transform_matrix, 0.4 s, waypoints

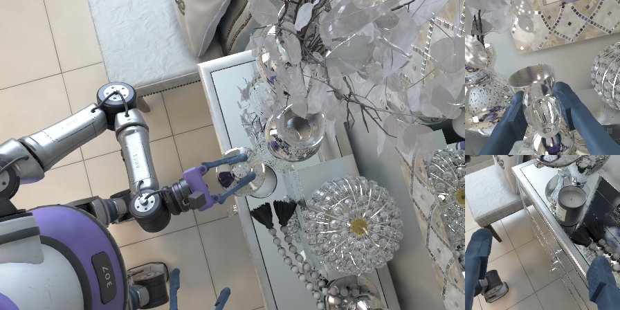R 397 -55 303, 34 67 -66, 76 -61 -23, 100. L 552 153 330, 99 16 -7, 16 -99 0, 24. Camera 516 115 1175, 2 8 -100, 96 -27 0
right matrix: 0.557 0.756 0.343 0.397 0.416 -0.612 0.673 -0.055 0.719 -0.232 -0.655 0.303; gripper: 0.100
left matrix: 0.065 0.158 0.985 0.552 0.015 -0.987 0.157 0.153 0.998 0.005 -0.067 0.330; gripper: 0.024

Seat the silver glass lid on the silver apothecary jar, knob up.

right matrix: 0.557 0.756 0.343 0.397 0.415 -0.611 0.674 -0.055 0.719 -0.233 -0.655 0.303
left matrix: 0.063 0.165 0.984 0.553 0.014 -0.986 0.165 0.140 0.998 0.003 -0.065 0.340; gripper: 0.000
